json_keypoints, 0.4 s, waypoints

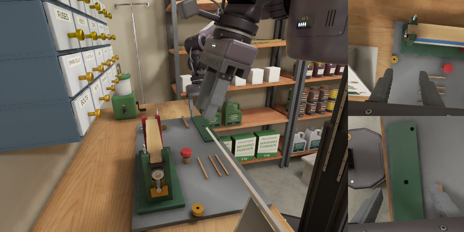R 382 -223 72, 1 34 -94, 100 -2 0, 72. L 491 166 246, 34 -4 -94, 0 -100 4, 40. Base. Camera 596 495 371, -12 -92 -38, -99 16 -7
{"right": {"points": [381.0, -264.0, 185.0, 336.5, -221.5, 72.2, 428.4, -223.7, 72.5]}, "left": {"points": [450.8, 171.0, 358.4, 491.3, 136.3, 246.8, 491.6, 195.8, 244.3]}, "base": [0.0, 0.0, 0.000]}

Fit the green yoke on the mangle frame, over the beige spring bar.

{"right": {"points": [382.0, -247.5, 142.9, 337.3, -206.0, 29.8, 429.2, -208.2, 30.0]}, "left": {"points": [450.6, 171.0, 358.4, 491.1, 136.3, 246.9, 491.4, 195.8, 244.4]}, "base": [0.0, -0.1, 0.000]}
